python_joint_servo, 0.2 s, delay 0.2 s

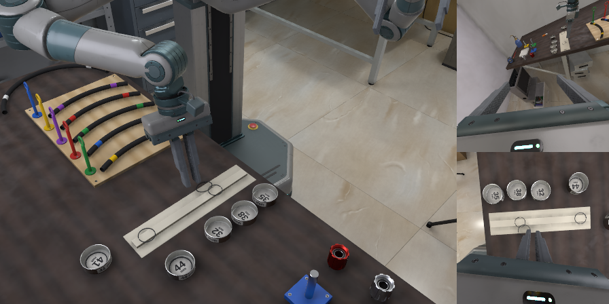R joints 43 82 -48 116 -105 76 41, 511 -509 41, 24 0 -97, -13 -99 -3, 13. L joints 41 24 -14 130 -113 89 -20, 579 71 250, 45 -76 -47, -89 -32 -33, 128. Torso joints 643. Camera 1058 -833 687, -59 46 -67, 61 79 0
right.servo_j([0.743, 1.426, -0.838, 2.027, -1.839, 1.331, 0.710])
right.gripper.move(0.013)
left.servo_j([0.723, 0.422, -0.244, 2.272, -1.965, 1.558, -0.348])
left.gripper.move(0.128)
torso.move(0.643)

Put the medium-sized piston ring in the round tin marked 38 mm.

right.servo_j([0.742, 1.417, -0.841, 2.027, -1.829, 1.324, 0.703])
